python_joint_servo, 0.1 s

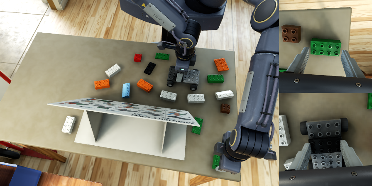R joints -22 75 30 92 -64 52 -7, 366 129 50, 0 0 -100, -99 -12 0, 57. L joints 18 73 10 39 -32 66 -91, 655 345 46, 0 0 -100, 100 4 0, 62. Torso joints 528. Base. Camera 853 164 773, -42 -20 -88, -34 94 -5
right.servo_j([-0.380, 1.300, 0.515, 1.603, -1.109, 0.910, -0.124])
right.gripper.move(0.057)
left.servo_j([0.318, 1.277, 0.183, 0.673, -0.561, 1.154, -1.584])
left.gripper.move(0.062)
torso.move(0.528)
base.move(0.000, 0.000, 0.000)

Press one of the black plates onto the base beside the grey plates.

right.servo_j([-0.381, 1.294, 0.518, 1.606, -1.102, 0.918, -0.126])
right.gripper.move(0.045)
left.servo_j([0.318, 1.273, 0.183, 0.679, -0.561, 1.153, -1.583])
